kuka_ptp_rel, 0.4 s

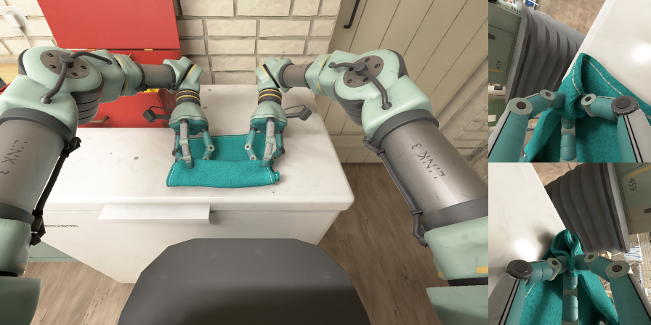R joints 99 1 -133 47 -81 159 26, 432 -49 32, -88 10 -46, -19 82 54, 4, tips 0 -8 143, 9 7 145, -9 6 143. L joints 100 13 -128 57 -85 154 31, 427 123 32, -88 -11 -46, 17 83 -53, 9, tips 0 13 143, 10 -7 144, -10 -8 143. Torso joints 217. Base. Head 0 48. Camera 106 1 401, 66 0 -75, 0 -100 0

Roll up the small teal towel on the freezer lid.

R: PTP_REL {A1 0.21, A2 0.23, A3 0.26, A4 0.47, A5 0.33, A6 -0.44, A7 0.65}
R: GRIP(0.0)
R: SET_thumb({thumb_x 0.0, thumb_y -19.1, thumb_z 10.3})
R: SET_index({index_x 20.2, index_y 11.8, index_z 16.1})
R: SET_middle({middle_x -20.9, middle_y 12.2, middle_z 16.6})
L: PTP_REL {A1 0.22, A2 0.00, A3 -0.15, A4 0.02, A5 -0.06, A6 0.27, A7 -0.27}
L: GRIP(0.0)
L: SET_thumb({thumb_x 0.0, thumb_y 17.2, thumb_z 10.3})
L: SET_index({index_x 19.4, index_y -11.3, index_z 15.5})
L: SET_middle({middle_x -20.2, middle_y -10.8, middle_z 16.0})
